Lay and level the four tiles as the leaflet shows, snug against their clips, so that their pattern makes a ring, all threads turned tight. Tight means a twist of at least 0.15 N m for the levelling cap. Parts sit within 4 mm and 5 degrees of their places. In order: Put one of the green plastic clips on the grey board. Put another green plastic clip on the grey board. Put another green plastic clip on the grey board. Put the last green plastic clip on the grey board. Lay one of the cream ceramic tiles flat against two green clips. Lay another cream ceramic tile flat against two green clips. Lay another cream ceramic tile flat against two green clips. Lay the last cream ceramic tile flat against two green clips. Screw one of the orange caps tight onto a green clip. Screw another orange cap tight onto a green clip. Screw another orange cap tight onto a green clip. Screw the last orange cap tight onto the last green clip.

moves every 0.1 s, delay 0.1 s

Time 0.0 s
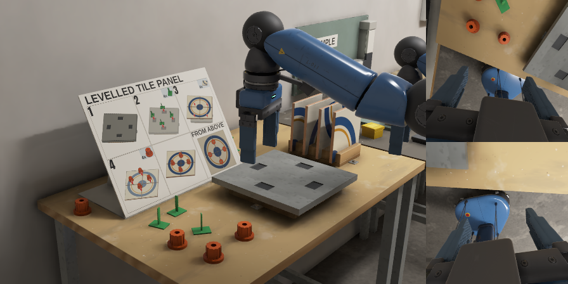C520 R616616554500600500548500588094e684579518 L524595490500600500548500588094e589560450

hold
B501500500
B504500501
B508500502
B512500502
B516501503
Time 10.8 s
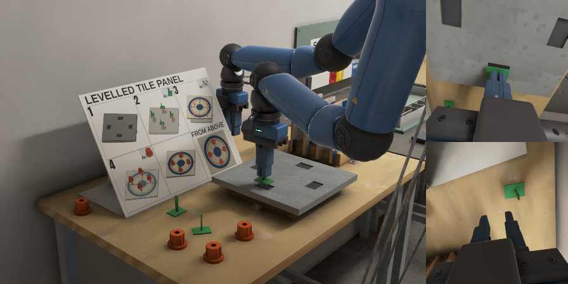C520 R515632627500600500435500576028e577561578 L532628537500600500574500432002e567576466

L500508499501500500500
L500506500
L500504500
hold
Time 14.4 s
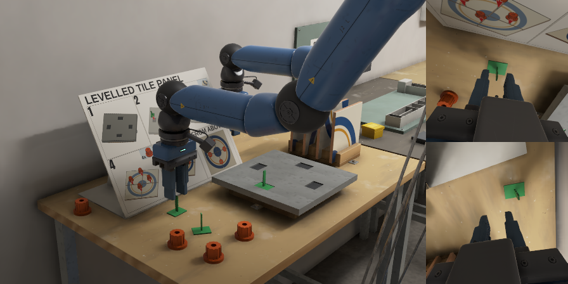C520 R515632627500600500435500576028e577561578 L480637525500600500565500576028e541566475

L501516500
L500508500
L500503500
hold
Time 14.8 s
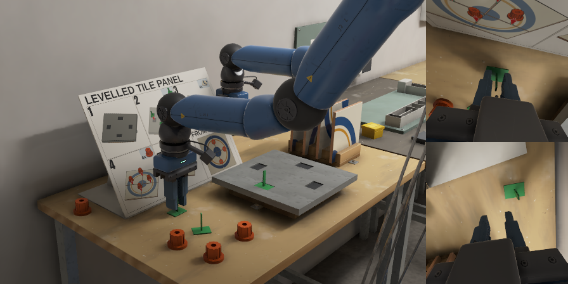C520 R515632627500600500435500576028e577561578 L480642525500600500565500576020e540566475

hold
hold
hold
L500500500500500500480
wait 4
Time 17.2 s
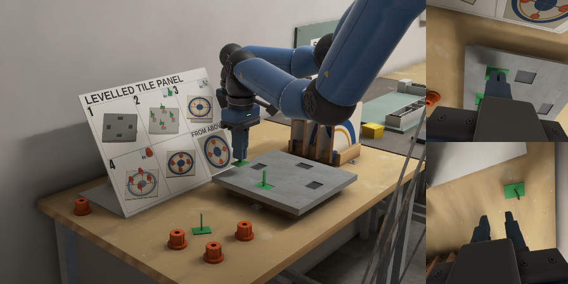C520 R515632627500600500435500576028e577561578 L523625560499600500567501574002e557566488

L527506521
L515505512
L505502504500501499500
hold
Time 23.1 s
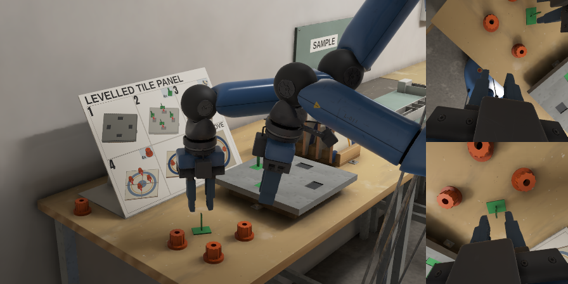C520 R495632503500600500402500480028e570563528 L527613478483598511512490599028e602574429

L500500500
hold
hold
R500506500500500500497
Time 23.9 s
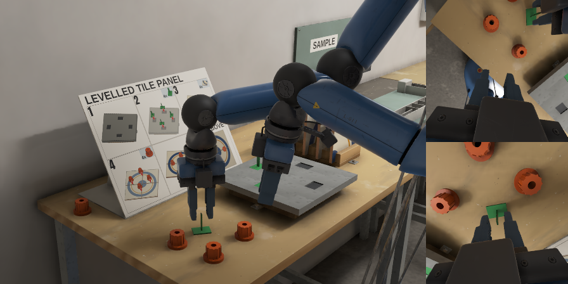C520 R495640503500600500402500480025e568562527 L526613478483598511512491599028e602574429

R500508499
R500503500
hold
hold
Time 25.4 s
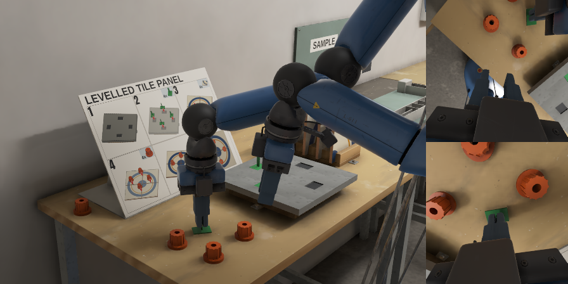C520 R496640503500600499402500479002e569562528 L526613478483598511512490599028e602574429

R521479511500495500500
R532476516500492500500
R542477522501489500500
R550481526501486500500
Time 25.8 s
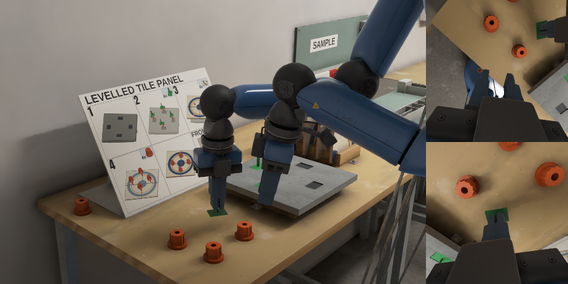C520 R509631510499600500405499468002e585572534 L526613478483598512512490599028e602574429

R555486529500485499500
R556490530500485499500
R556491529500485499500
R556491529501485499500
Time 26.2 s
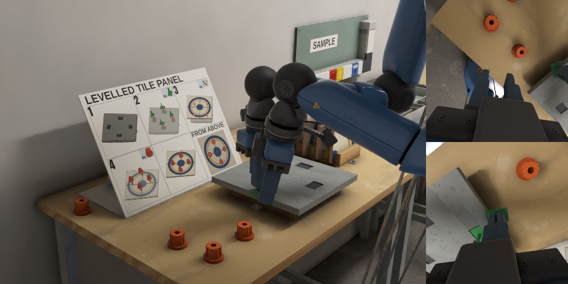C520 R533625523500600499415499447002e610578542 L526613478483598512512490599028e602574429

R556496529501485500500
R556502529500485500500
R548506525500487499500
R535507518501490499500
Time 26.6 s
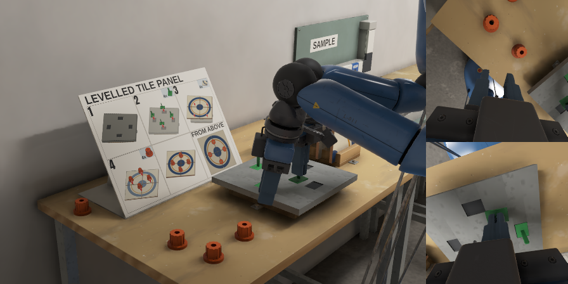C520 R556625535500600499429499430002e635578547 L527613478483598512512490599028e602574429

R520506511501494500500
R508503504
hold
hold
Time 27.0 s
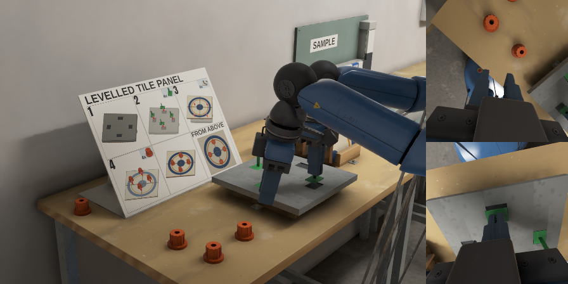C520 R562626538500600500433500426002e641576547 L526613478483598511512490599028e602574429

hold
R500503500
R500506500
R500508500
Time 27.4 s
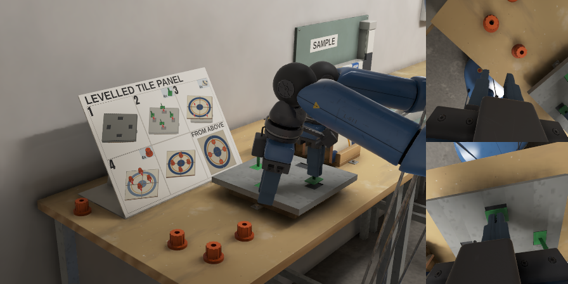C520 R562628538500600500432500426002e641576547 L526613478483598511512491599028e602574429

R500508499
R500506499
R500504500
hold
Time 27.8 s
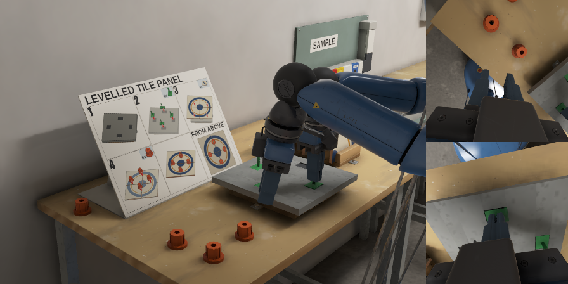C520 R562631537500600500432500426002e641576547 L526613478483598511512490599028e602574429

hold
R500500500
hold
R500500500500500499510
R500500500500500499507
hold
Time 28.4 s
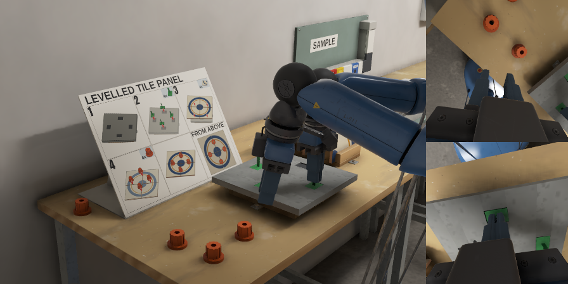C520 R562631537501600500432501426002e640576547 L526613478483598511512490599028e602574429

hold
hold
hold
R500499500500500500512
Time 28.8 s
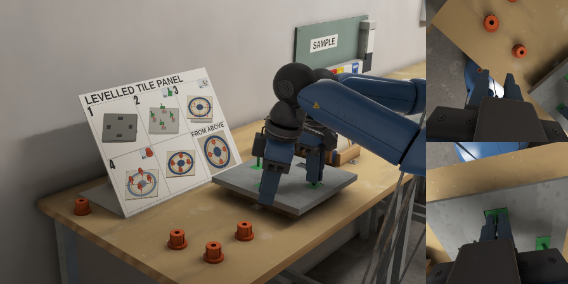C520 R562631537501600500432501426008e640576547 L526613478483598511512490599028e602574429

R500497500
R500494500500500501519
R499485500
R496476501500501501509
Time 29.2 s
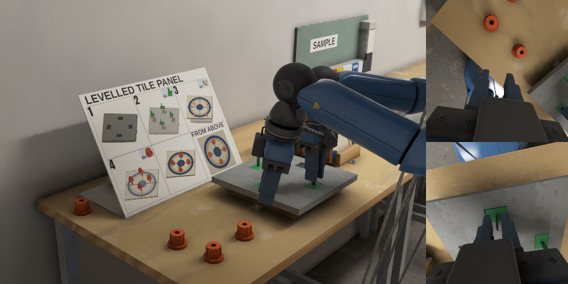C520 R562627537500600500432500426027e641576547 L526613478483598511512490599028e602574429

R481472505499503503500
R467473509499505506500
R464479510499506507500
R470486508500505506500
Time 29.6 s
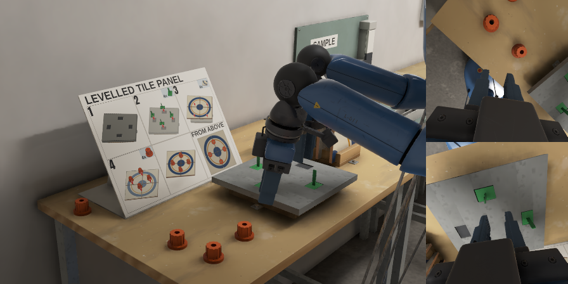C520 R550616541492600499428493431028e632578545 L526613478483598511512490599028e602574429

R483493505
hold
R501499500
hold
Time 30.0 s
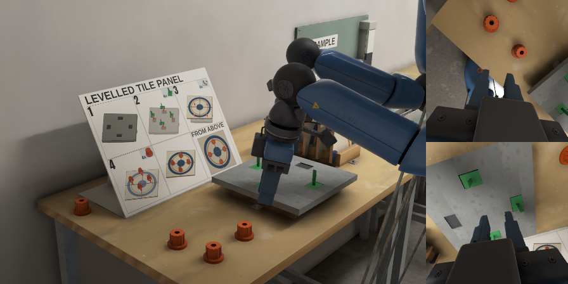C520 R546614542489599500427492433028e628578545 L526613478483598511512491599028e602574429

hold
hold
R499502500 L499502500
R500509500e500509500 L500509500e501509499
R500517500e500518500 L500517500e501518499
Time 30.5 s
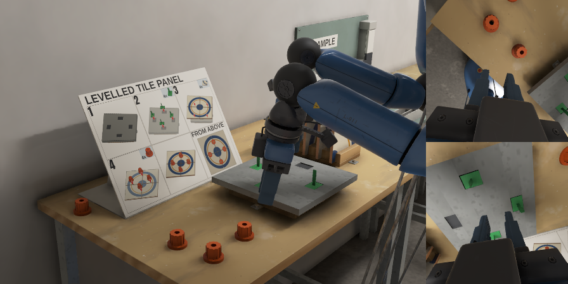C520 R546615542489599500427492432028e629580545 L526614478483598511512490599028e602575429

R500520500e500522500 L500520500e501521500
R500518500e500520500 L500518500e501520500
R500513500e500515500 L500513500e500515500
Le500507500
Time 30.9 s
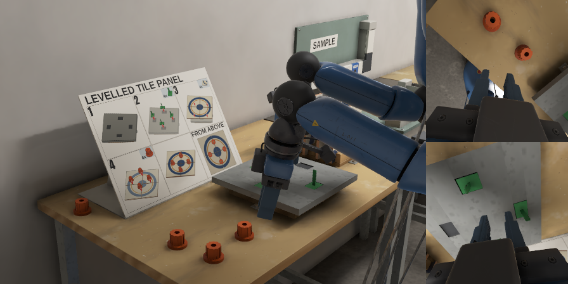C520 R546624542489599500427492432028e629588545 L526623478483598511512490599028e602584429

hold
hold
hold
R500500512499505500500
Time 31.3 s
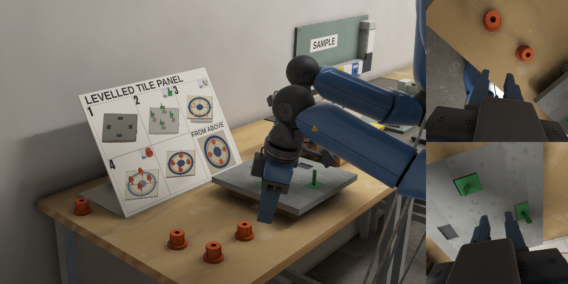C520 R546624542489599500427492432028e628588545 L526623478483598512512490599028e602584429

R500499527498511500497
R501497543496517499500
R501496556495523498500
R501496562495525498497
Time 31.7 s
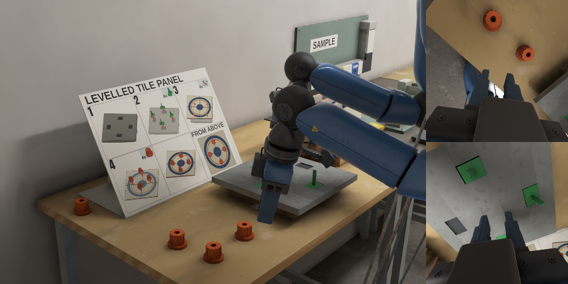C520 R546623556490599497415490449025e625589543 L526623478483598512512490599028e602584429

R501496563496525499497
R501496563496526499500
R499496562495526498500
R489499557495526498500
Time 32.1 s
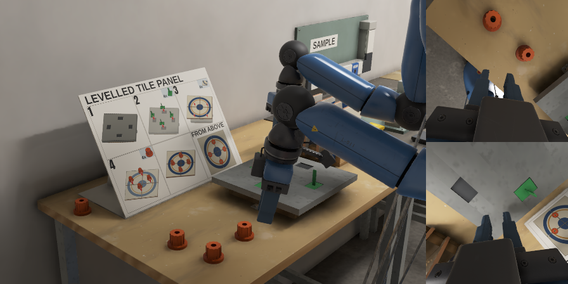C520 R546622584489599492402488487022e614589548 L526623478483598512512490599028e602584429

R477503551495526498496
R463508545495526499500
R454511540495526499500
R450512537495527499500
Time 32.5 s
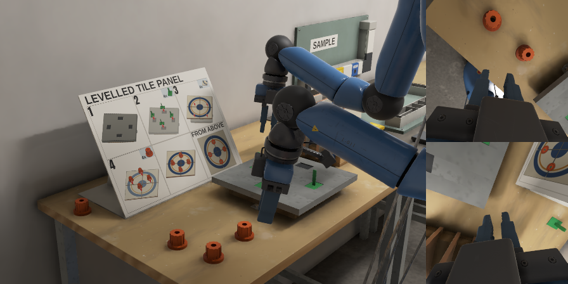C520 R534624606488598488404491527018e597584564 L526623478483598511512490599028e602584429

R449512536495527499496
R451511535495526499500
R454510533495524499500
R461508527496520500500
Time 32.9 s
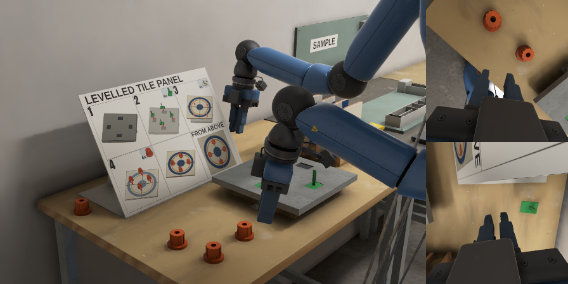C520 R513630622485598484422498563014e579572580 L526623478483598511512490599028e602584429

R471506520498515500500
R484503511499509500500
R494500503
hold
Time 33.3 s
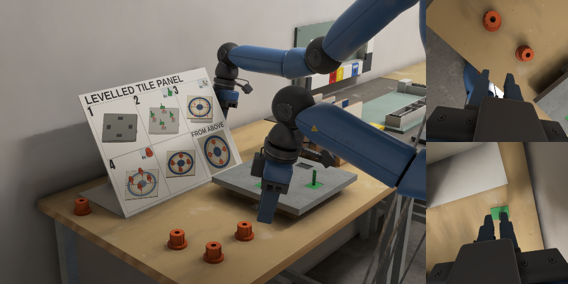C520 R502632629482597484436501576014e572564586 L526623478483598511512491599028e602584429

R500500499
hold
R499505499
R499511500
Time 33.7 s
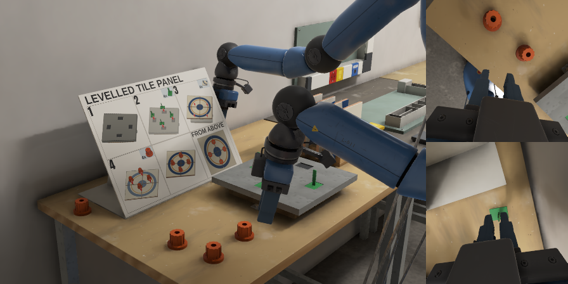C520 R502632629482597484435500576014e572564586 L526623478483598511512490599028e602584429

R499518500501500501500
R500522500
R500517500
R499509500
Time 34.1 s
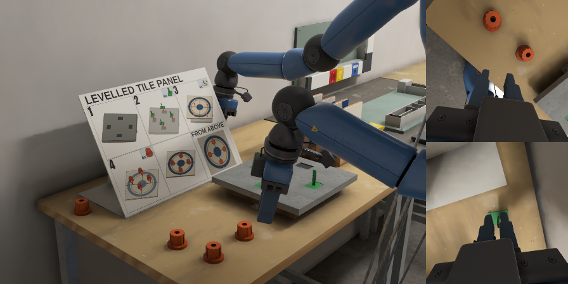C520 R502640629481597484435500576014e571562587 L526623478483598511512490599028e602584429

R500504500
hold
hold
hold
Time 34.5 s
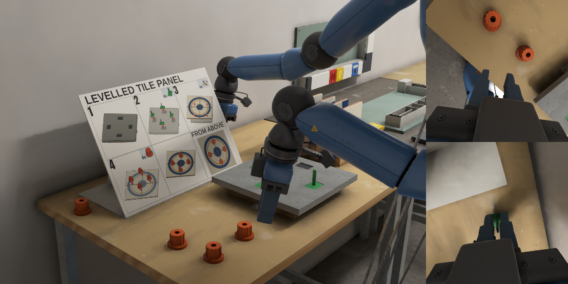C520 R502642629481597485435499576014e570562587 L526623478483598511512491599028e602584429

hold
R500500500500500500486
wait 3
R500499500
hold
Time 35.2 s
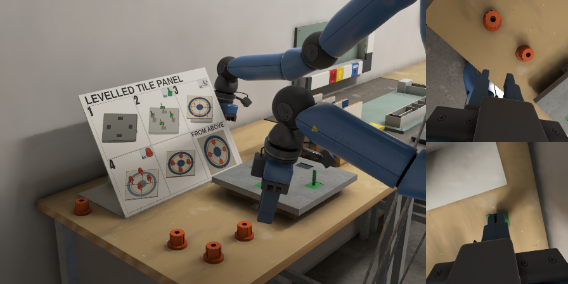C520 R502642629481597485435499576002e570562587 L526623478483598511512490599028e602584429

R501497499
R504492496
R509488489
R518485479500499500500
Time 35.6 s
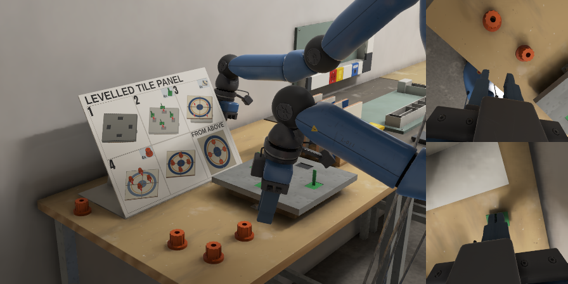C520 R504639627481597485435499576002e574566584 L526623478483598511512491599028e602584429

R527484471500498500500
R534483464499497500500
R538483459499497500500
R539485456
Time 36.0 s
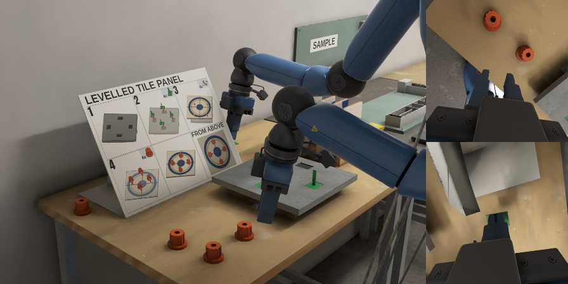C520 R518631612481597485433499574002e590580570 L526623478483598511512491599028e602584429

R540486456499498499500
R541489456499497499500
R541494455499497500500
R541498454499497500500
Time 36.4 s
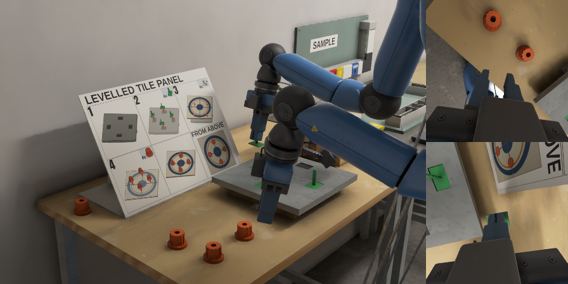C520 R536627593482597484430499572002e607588554 L526623478483598511512491599028e602584429

R541500455499497499500
R541501455499497499500
R540502457500497500500
R532501465500498500500
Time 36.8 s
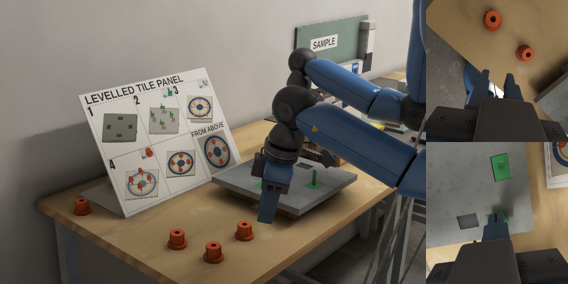C520 R554627573483597483427499569002e627588539 L526623478483598511512491599028e602584429

R522501476
R511501488499499499500
hold
R500500500
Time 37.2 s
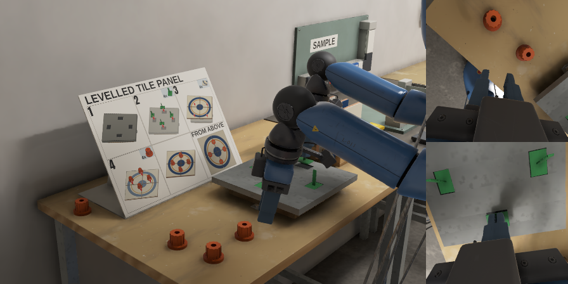C520 R560627566484597482426500568002e635587534 L526623478483598511512490599028e602584429

hold
hold
hold
hold
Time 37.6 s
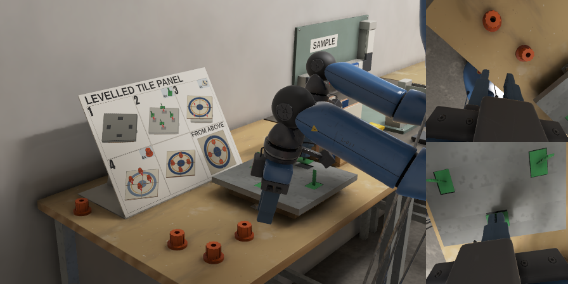C520 R560627566484597482426500568002e635587534 L526623478483598511512490599028e602584429

R501500500
hold
hold
hold
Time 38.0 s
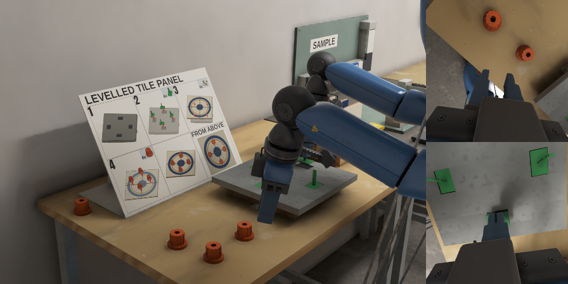C520 R560627566484597482427500568002e635587534 L526623478483598511512491599028e602584429

R500502500
R499505501
R499507501
R500507501501500500500
R500506500
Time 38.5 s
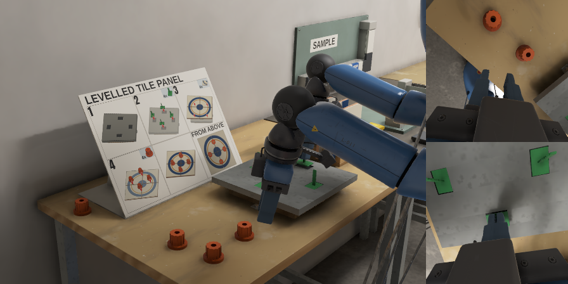C520 R560629567484597482427500568002e635587534 L526623478483598511512490599028e602584429

R500504500
hold
hold
hold
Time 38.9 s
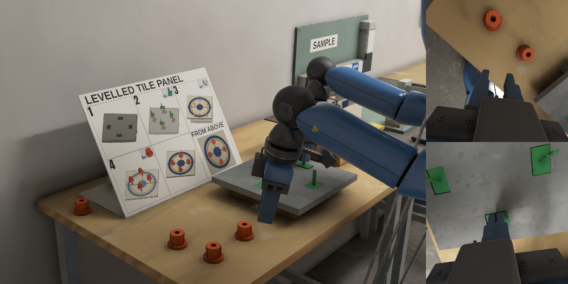C520 R560630567483597483426499568002e635587534 L527623478483598512512490599028e602584429

R501501500
R501500499
R501499498
R500498498
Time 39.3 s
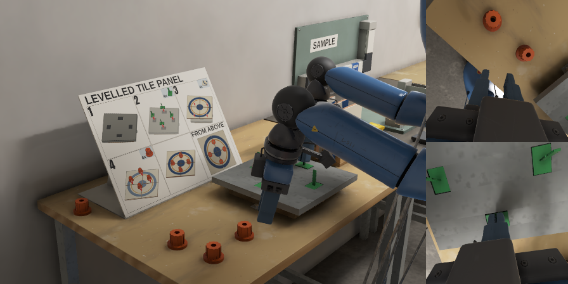C520 R560630567484597483426500568002e636587534 L526623478483598511512491599028e602584429

R500499499
R500501500
R500503500
R500503500 L500500500
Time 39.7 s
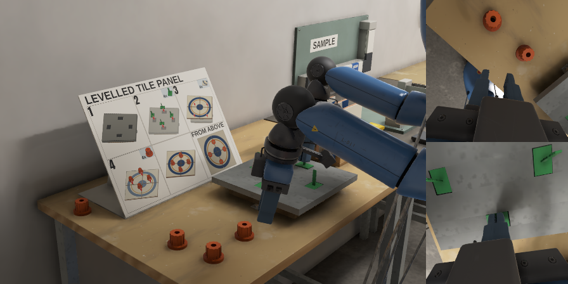C520 R560630566484597483427500568002e636587534 L526623478483598511512490599028e602584429

hold
R501501500
hold
hold
R500501500500500499510
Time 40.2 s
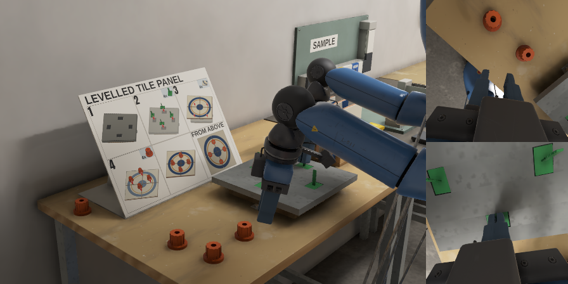C520 R560631566483597483427499568002e636587534 L526623478483598511512490599028e602584429

R500501500500500499506
hold
hold
R500499500500500500513
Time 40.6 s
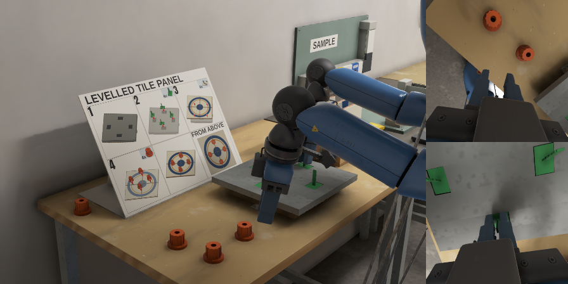C520 R560631566484597483427500568006e636587534 L526623478483598511512491599028e602584429

R500497500
R500492500500500500520
R501483500
R507479497500500500512
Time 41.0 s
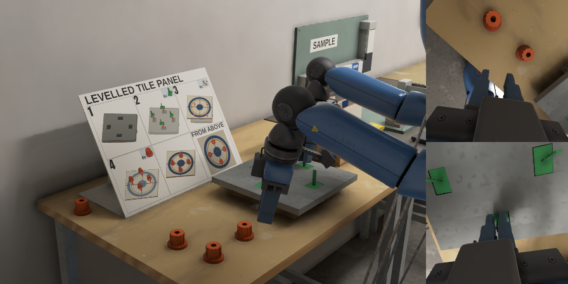C520 R560629566484597483427500568024e635587534 L526623478483598511512490599028e602584429

R518481492
R525488489
R525495489
R519499492
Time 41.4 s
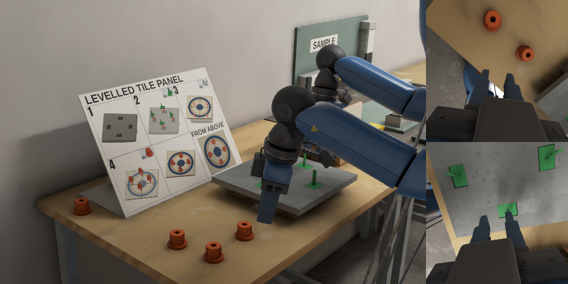C520 R568622563484597483427500568029e642584528 L526623478483598511512491599028e602584429

R509500496
hold
hold
hold
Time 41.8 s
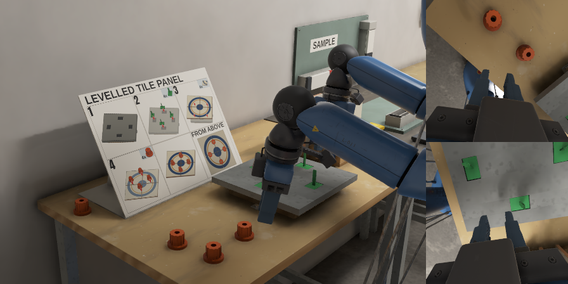C520 R572622561484597483427500568029e644583527 L526623478483598511512490599028e602584429

hold
B499500499
B494498491
B486494475
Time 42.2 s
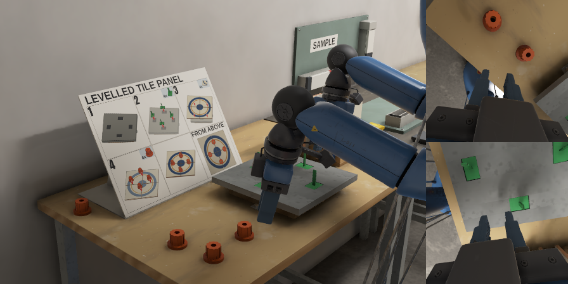C520 R572622561484597483427500568029e646584526 L527623478483598512512490599028e603584429

B476489458
R504499501 L504498501500500501500 B469486446
B464485439
B463485436
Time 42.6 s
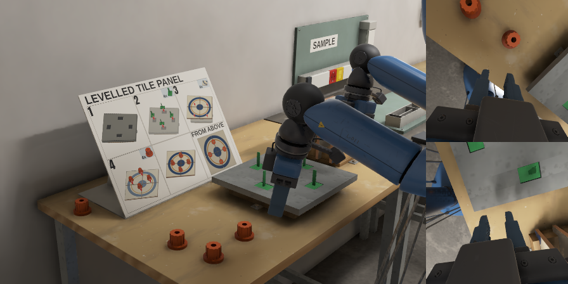C520 R594622567482597485437500578029e665584521 L538623490484598514526490596028e608584432

B465486439
B471489447
B478492461
B488495477
